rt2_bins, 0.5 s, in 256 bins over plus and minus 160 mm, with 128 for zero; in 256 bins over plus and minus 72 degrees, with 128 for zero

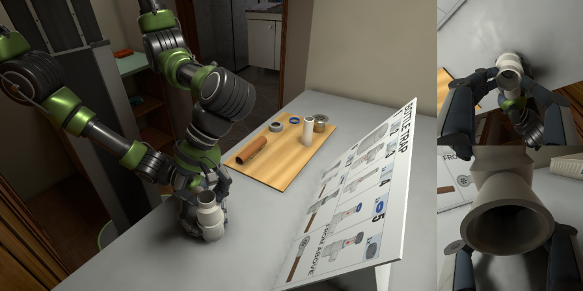R 526 107 25, 95 -9 -30, -10 -100 -1, 49, tips 0 -34 145, 12 33 146, -12 33 146. L 531 104 129, 0 0 -100, -26 -96 -1, 33, tips 0 25 144, 12 -26 147, -12 -26 146. Base. Camera 890 -50 544, -70 40 -59, 55 83 -10

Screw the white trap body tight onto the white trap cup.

0 128 128 128 128 128 128 185 128 128 128 128 128 128 128 128 128 129 128 128 128 128 203 174 128 140 131 128 116 130 128 117 130 128 128 128
